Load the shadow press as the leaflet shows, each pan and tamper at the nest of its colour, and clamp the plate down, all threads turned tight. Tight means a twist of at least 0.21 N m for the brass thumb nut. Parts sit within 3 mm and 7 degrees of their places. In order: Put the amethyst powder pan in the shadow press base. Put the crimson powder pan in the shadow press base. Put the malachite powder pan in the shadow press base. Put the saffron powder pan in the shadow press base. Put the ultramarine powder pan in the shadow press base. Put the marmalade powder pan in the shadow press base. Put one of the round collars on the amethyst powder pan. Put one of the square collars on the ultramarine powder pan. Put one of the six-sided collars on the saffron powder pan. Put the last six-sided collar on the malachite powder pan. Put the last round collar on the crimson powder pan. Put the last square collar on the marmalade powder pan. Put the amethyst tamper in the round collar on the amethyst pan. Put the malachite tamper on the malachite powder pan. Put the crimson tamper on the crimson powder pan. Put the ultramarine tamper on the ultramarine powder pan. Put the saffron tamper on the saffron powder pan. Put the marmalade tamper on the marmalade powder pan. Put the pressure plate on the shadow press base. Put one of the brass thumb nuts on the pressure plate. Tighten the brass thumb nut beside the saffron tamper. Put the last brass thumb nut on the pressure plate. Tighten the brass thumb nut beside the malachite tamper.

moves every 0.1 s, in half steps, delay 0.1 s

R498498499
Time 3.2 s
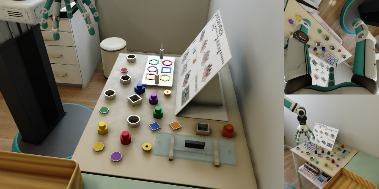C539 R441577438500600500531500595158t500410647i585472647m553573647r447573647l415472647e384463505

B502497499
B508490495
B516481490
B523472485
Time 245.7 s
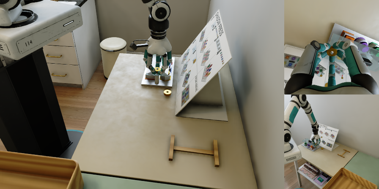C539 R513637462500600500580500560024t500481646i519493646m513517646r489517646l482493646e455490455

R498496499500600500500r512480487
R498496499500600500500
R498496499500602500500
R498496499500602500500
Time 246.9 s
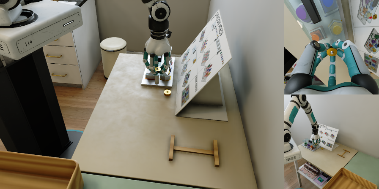C539 R513637462500600501499501400025t500480647i519490646m515515646r492519646l481496646e455490455

R499496497500556500500
R497496496500556500500i482515487m481488488r505476487l523498488
R496496498498556499500m479490488l524495487
R496496498498558499500i484517488m478492488r504475487l525492487
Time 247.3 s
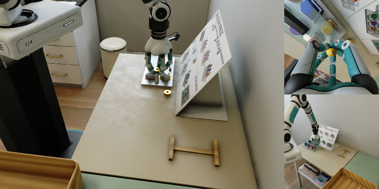C539 R514637462500600501458501409024t500480646i517490646m517511645r492519646l480500646e455490455

R496496498500550500500m477492488l525490487
R496496498500528500500t501516491i484518487m476493488r503475486l526489487
R496496498500510500500t501516491m475494488r503474487l526488487
Rt501516491i485519487m474494488r503474486l527487486
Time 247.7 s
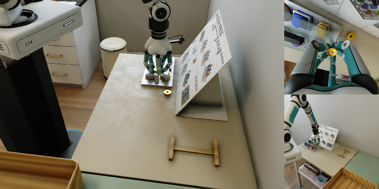C539 R514637462500600501436501423024t500480646i517490646m517511645r492519646l479499646e455490455

R496496498500504500500
Rt500511494i488512492m483495492r505484491l519494491
Rt500503499i497503499m496499499r502496499l505499499
Rt500499500i500499500m501500500r501501500l500501500
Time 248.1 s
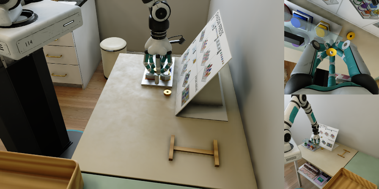C539 R514637462500600501435501424024t500480647i518491646m516512646r490518646l479498647e455490455

Rm501501500r500501500
Rt500500499i500500499l500499499
Rt500500499i501501499m500501499r499501499l499499499
Rt500497499i503500499m501504499r497503499l497498499
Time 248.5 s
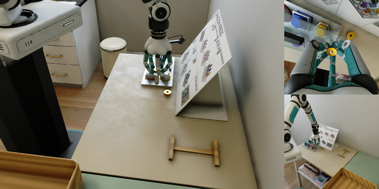C539 R513637462500600501434501425028t500477647i519489646m518513646r490520647l477499647e455490455

Rt500496500i504500500m502504500l496498500
Rt500497500i504500500
Ri502501500m499503501l499498500
Ri501502501m497503501r498499501l500497500
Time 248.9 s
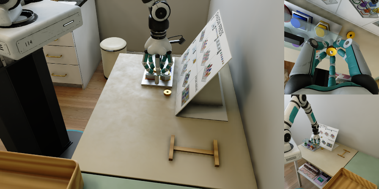C539 R513637462500600501434500425035t500474647i523489646m520516646r488523646l474497646e455490455

Ri501502501m497504501r498499501l501496500
Rm497503501r498499501
Ri501501500r499499500l501498500
hold
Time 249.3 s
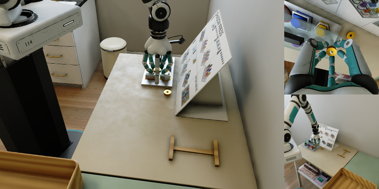C539 R513637462500600501434500425036t500474647i524491647m516520647r485522647l475493646e455490455

R498496499t500498500i502500500m501502500r498501500l498498500
R498492499i502500500
R498486499i502500500
R496472498m500501500
R498460495500498500500
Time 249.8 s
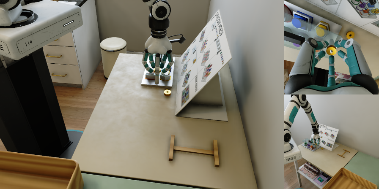C539 R514635462500600501434501425039t500472647i526491647m517522647r484522647l473491646e455489455

R508456481500490500500
R519466465499482497500
R530496444499476497500
R535530435499472497500
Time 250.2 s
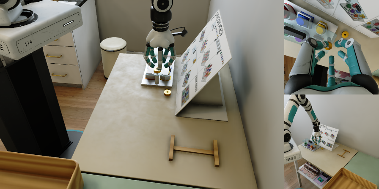C539 R517627456501600500442501419040t500472647i526491646m516522647r483523647l473491646e452486450

R529552445499474497500
R520556463499478497500
R508546481499486497500
R501530494499494497500
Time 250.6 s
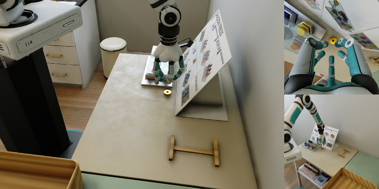C539 R523638445502600501458501409040t500472647i526491646m516522647r483523647l473491646e460495446

R498512499
hold
hold
hold
hold
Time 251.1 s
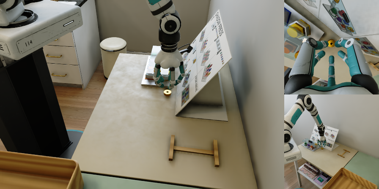C539 R523641445503600500459501409040t500472647i526491646m516522647r483523647l473491646e461496446

R498512499501496498500
R497524501
R497526501500496500500
R498522499500494500500
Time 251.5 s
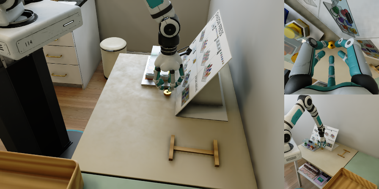C539 R523646445503600501462502408040t500472647i526491646m516522647r483523647l473491646e463499446

R498520499501494498500
R498520499501496498500
R498518499
R498516499
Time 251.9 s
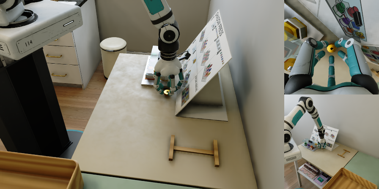C539 R524651445504600501465502406040t500472647i526491646m516522647r483523647l473491646e465502446

R496514500
R496512500
R498508499
R500504500
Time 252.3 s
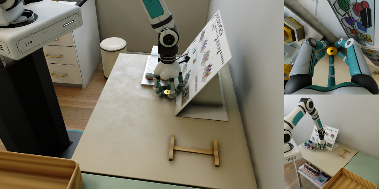C539 R523654445504600501465502406040t500472647i525492646m516522647r483523647l473491646e466504446

hold
Ri503499501
R498500499
Ri504499502
Rt500502500i501500501m499498500r501498500l501501500
Rt500505500i497501501m497495500r503495500l505502500
Rt500509500i496501500m496495500r505493500l508503500
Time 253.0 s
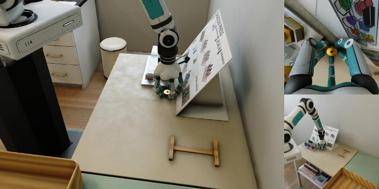C539 R523654445504600501465502407038t500473647i525492647m516522647r484522647l473491646e467505446

Rt500505500i495502500m496495500r504496500l510503500
Rt500505500i495502500m496495500r504496500l505501500
Rt500500499i495502500m499499500r501500500
Rt500504498i496501498m497496497r503496498l504501498
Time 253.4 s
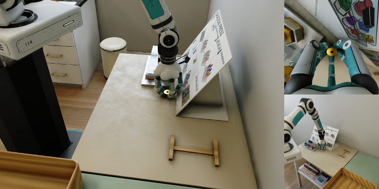C539 R524654445504600501465502407028t500478647i521493648m513518648r487518648l480493647e467505446

Rt500508496i491503495m493491494r506491495l511503495
Rt500512494i486504491m490486491r510487491l516505491
Ri485505491m490486491r510486491l517505490
Ri486504492r510487491l516505491
R498490499
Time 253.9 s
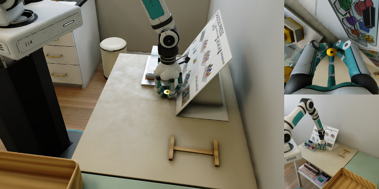C539 R523654445504600501465502407025t500480646i520494646m513517647r488516647l481494646e467505446

R497478501500498500500m489487492
R497466501500496500500
R497456501500494500500
R497446505500490500500
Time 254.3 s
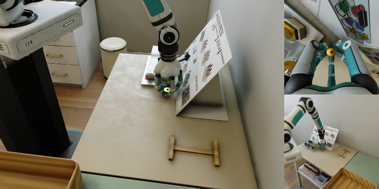C539 R523649446504600501467502406025t500480646i520494646m513517647r488516646l481494646e464500446

R498436512500484500500
R497428523500478500500
R497428539500472500500
R497436555500470500500
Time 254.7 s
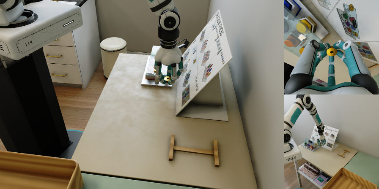C539 R523635450504600501480502402025t500480646i520494646m513517647r488516646l481494646e456491449

R497448569499468502500
R497464578501466503500
R495478581502464501500
R495488581500466500500
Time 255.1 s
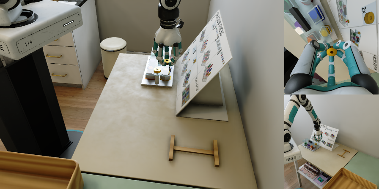C539 R523625463503600502502502400025t500480646i520494646m513517647r488516646l481494646e453487455

R497494582500466500500
R496496584502466501500
R496498584502466501500
R495498588503466499500
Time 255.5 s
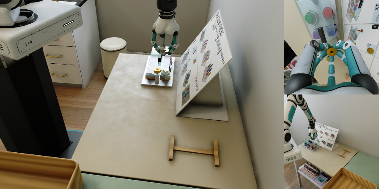C539 R523624482502600502529502404025t500480646i520494646m513517647r488516646l481494646e452488463

R495498593503466499500
R495498593501468498500
R495502590501470498500
R495508577502476501500t500510495m488488491
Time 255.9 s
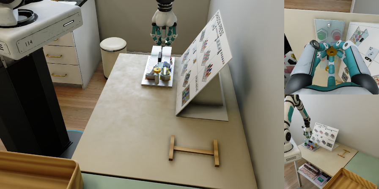C539 R522624503501600503553502415025t500480646i520494646m513517647r488516646l481494646e452491473

R498510558502484501500
R497516530
R495520509501498498500
R496512498
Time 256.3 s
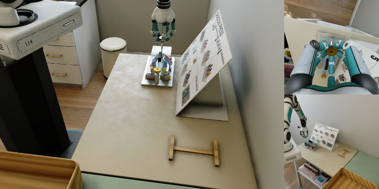C539 R522627516500600504563503423025t500480646i520494646m512517647r487516646l481494647e453496479

hold
hold
R498498499
hold
hold
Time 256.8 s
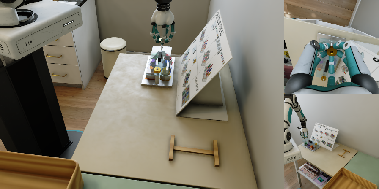C539 R522629516501600504564502423025t500480646i520494646m512517647r487516646l481494647e454497480

hold
R498500499
R497504501
R499506502
R499508502
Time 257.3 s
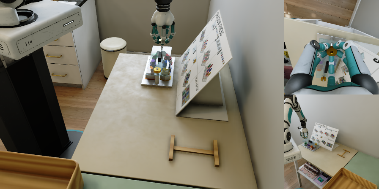C539 R522631516501600504564502423025t500480646i520494646m512517647r487516646l481494647e455498480

R498508499
R496508498i486503493m489487491r511488492
R496508498
R496512498
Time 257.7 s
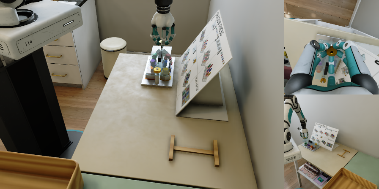C539 R522633516501600504564502423025t500480646i519494646m512517647r487516646l481494647e455499480

R498510499
R498508499
R498506499
hold
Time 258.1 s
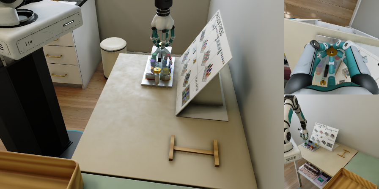C539 R522635516501600504564502423025t500479646i519493646m512517647r488516646l481494647e456501481

R497498501
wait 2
R497500501497500501500i487503493m490488492r510489492
R497500501493508501500t499509496i488503494m490489493l515505492
R497500501495544502500r510489493
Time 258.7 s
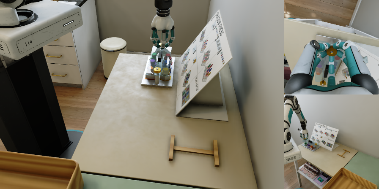C539 R522635516500600502563501422025t500480646i519493646m513517647r488516646l481494647e456501482

R497500501499582502500i489503494m490490493r509489493l514504492
R498500499500600500500t499508496
R498500499500604500500r508489493l514503493
R497500501500604500500
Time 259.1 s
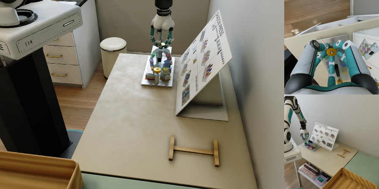C539 R522635516500600500516500401025t500480646i519493646m513517647r488517647l480495646e456502482

R498500499500604500500
R498500499500604500500
R497500501500598500500t499508497i490504495m490490493l514502493
R496500500500560500500
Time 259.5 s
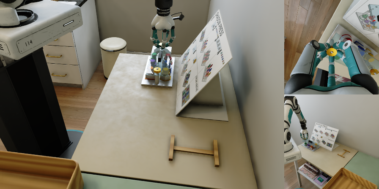C539 R522636516500600500434500425025t500480646i519493646m513517647r488517647l480495647e457502482

R496500500500520500500
hold
hold
Rt500504498i495502498m495495497r504494497l507502497
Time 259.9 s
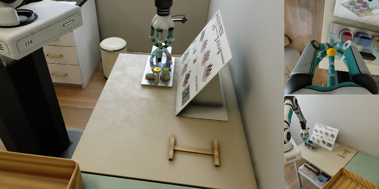C539 R522636516500600500422500438026t500479647i520493646m513517647r488517646l481494646e456502482

R496498498499498502500t500500499i499500500m500499500r500499500l501500500
R496498498499488502500t500499500i501500500m500501500r500501500l499500500
R496500498500470500500m500501500r500501500
R496500500500440500500t500499500i501500499m500501499r500501499l499500499
R496498500500412500500t500499500i501499500m501501500
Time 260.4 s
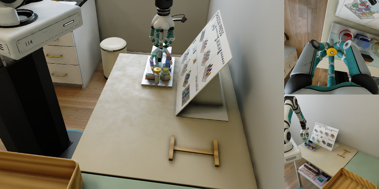C539 R522636516500600500429500429029t500478647i521493646m513519647r486518647l479493647e457502482

R496498498500402500500t500496500i503498500m503503500r498503500l496499500
R498498499500400500500t500497500i503498500r498503500
R498498499500400500500i502499500l497499500
R498496499502400501500m500501500
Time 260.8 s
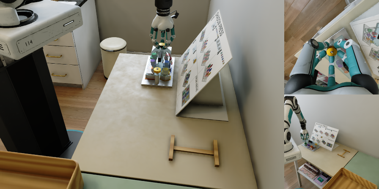C539 R522636516500600499503499400035t500474647i524492646m516521647r485520647l476493647e456502482

R498496499502398501500
R498498499500398500500
R496498500500400500500
R496498500500400500500
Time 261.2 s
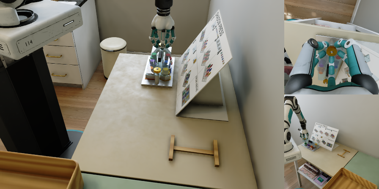C539 R522636516500600500566500425036t500474647i525492646m515522647r485521646l476492646e457502482

R498498499500400500500
R498498499500400500500
R498498499502400501500
R498496499502400501500
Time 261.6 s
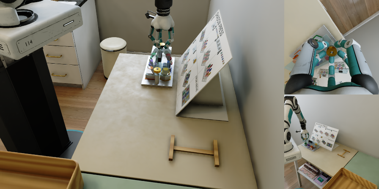C539 R522636516500600499600500492036t500474647i525492646m515522647r485521646l475492646e456502482

R498498499500398500500
R496498498500398500500
R496498500500400500500
R498498499500400500500
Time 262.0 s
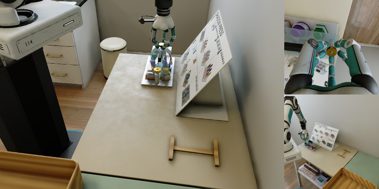C539 R522636516499600500570501572036t500474647i525492646m515522647r485521646l475492646e456502482

R498498499500400500500
R498498499500400500500
R497496501500400500500
R496496500500400500500
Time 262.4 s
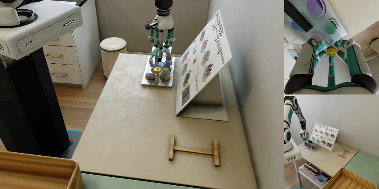C539 R522636516500600500500500600036t500474647i525492646m515522647r485521646l475492646e457502482

R496498498500398500500
R498498499502398501500
R498498499502400501500
R498498499501400498500
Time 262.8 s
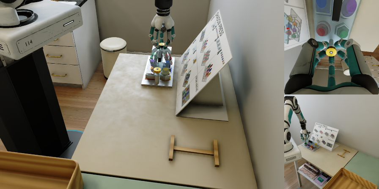C539 R522636516499600500436500577036t500474647i525492646m515522647r485521646l475492646e457502482

R496498498501400498500
R496496500500400500500
R498496499500400500500
R498498499500426500500
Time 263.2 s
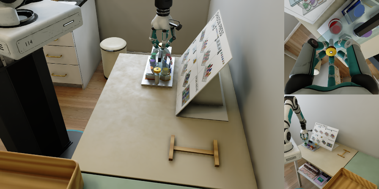C539 R522635516500600500400500501036t500474647i525492646m515522647r485521646l475492646e456502482

R498498499500468500500
hold
hold
Rt500501500m499499500
